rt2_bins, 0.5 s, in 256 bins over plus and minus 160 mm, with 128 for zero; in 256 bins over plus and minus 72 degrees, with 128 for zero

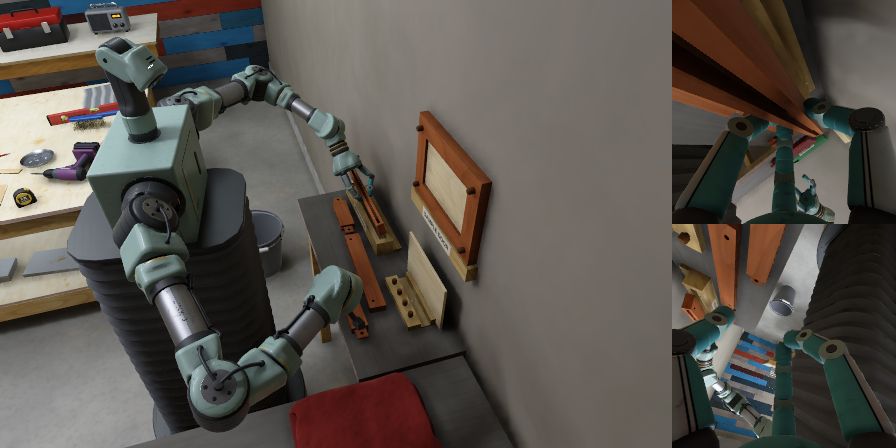R 382 -200 970, -7 65 -76, -99 -10 1, 37, tips 0 -62 147, 7 4 147, -8 4 147. L 525 243 899, 31 -58 -75, 95 16 26, 11, tips 0 30 146, 5 -2 147, -5 -2 147. Base. Camera 366 -965 1841, 5 76 -65, 99 -11 -5

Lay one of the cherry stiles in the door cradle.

0 129 128 128 128 128 128 190 128 128 128 128 128 128 128 128 128 128 129 127 128 128 128 204 128 128 128 128 128 128 128 128 128 128 128 128
